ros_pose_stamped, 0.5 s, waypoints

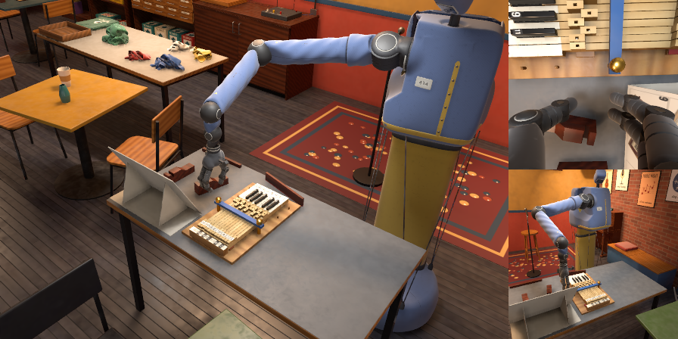R 577 -809 114, 0 0 -100, 95 -30 0, 54, tips 0 -39 177, 15 37 178, -15 37 178. Base. Camera 1999 87 1293, -75 -37 -55, -45 89 2
pose: {position: {x: 0.5770, y: -0.8086, z: 0.1140}, orientation: {x: -0.806, y: -0.592, z: -0.001, w: 0.001}}
gripper: {position: 0.0538}
thumb: {thumb_x: 0.0000, thumb_y: -0.0389, thumb_z: 0.1765}
index: {index_x: 0.0152, index_y: 0.0373, index_z: 0.1779}
middle: {middle_x: -0.0152, middle_y: 0.0374, middle_z: 0.1778}
base: {forward: 0.0000, left: 0.0000, turn_left: 0.000}

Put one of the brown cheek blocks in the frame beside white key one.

pose: {position: {x: 0.5264, y: -0.8587, z: 0.1090}, orientation: {x: -0.500, y: -0.866, z: -0.002, w: 0.000}}
thumb: {thumb_x: 0.0000, thumb_y: -0.0390, thumb_z: 0.1767}
index: {index_x: 0.0152, index_y: 0.0377, index_z: 0.1781}
middle: {middle_x: -0.0152, middle_y: 0.0379, middle_z: 0.1786}
base: {forward: 0.0001, left: 0.0001, turn_left: 0.001}
